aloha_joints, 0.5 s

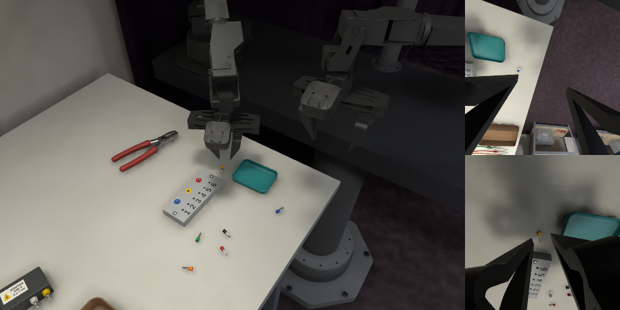R joints 43 23 101 -2 50 16, 387 -171 842, 9 5 -99, -48 88 0, 25. L joints 59 34 55 -9 93 60, 354 49 981, 13 11 -99, -3 99 10, 66. Camera 846 181 1433, -57 -41 -71, -58 82 -1
[1.026, 0.595, 0.954, -0.163, 1.618, 1.039, 1.00, 0.754, 0.406, 1.756, -0.033, 0.878, 0.275, 0.37]

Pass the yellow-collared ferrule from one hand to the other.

[1.026, 0.595, 0.954, -0.163, 1.618, 1.039, 1.00, 0.743, 0.454, 1.766, -0.033, 0.820, 0.267, 0.26]
